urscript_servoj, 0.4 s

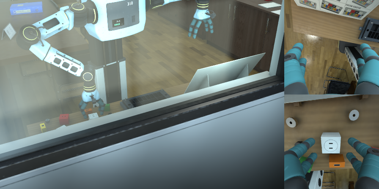R joints 70 83 -121 130 -130 56 -14, 258 -307 55, 0 0 -100, -27 -96 0, 66, tips 19 -41 131, 19 41 131, -19 41 131, -19 -41 131. L joints 117 98 -103 133 -83 103 -54, 322 360 337, 0 0 -100, 0 -100 0, 112, tips 19 66 131, 19 -66 131, -19 -66 131, -19 66 131. Torso joints 789. Base. Camera 1538 -896 966, -71 49 -51, 59 81 -3
servoj([1.2203, 1.4416, -2.1083, 2.2637, -2.2660, 0.9722, -0.2417]) # right
rq_move(104) # right
set_thumb([0.019, -0.041, 0.131]) # right
set_index([0.019, 0.041, 0.131]) # right
set_middle([-0.019, 0.041, 0.131]) # right
set_ring([-0.019, -0.041, 0.131]) # right
servoj([2.0493, 1.7051, -1.7966, 2.3132, -1.4454, 1.7940, -0.9423]) # left
rq_move(0) # left
set_thumb([0.019, 0.066, 0.131]) # left
set_index([0.019, -0.066, 0.131]) # left
set_middle([-0.019, -0.066, 0.131]) # left
set_ring([-0.019, 0.066, 0.131]) # left
set_torso([0.789])
set_base([0.000, 0.000, 0.0000])

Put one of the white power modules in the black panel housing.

servoj([1.1928, 1.3926, -2.1177, 2.2166, -2.2885, 0.9383, -0.2084]) # right
rq_move(129) # right
set_thumb([0.019, -0.036, 0.131]) # right
set_index([0.019, 0.036, 0.131]) # right
set_middle([-0.019, 0.036, 0.131]) # right
set_ring([-0.019, -0.036, 0.131]) # right
set_base([0.000, 0.000, 0.0001])
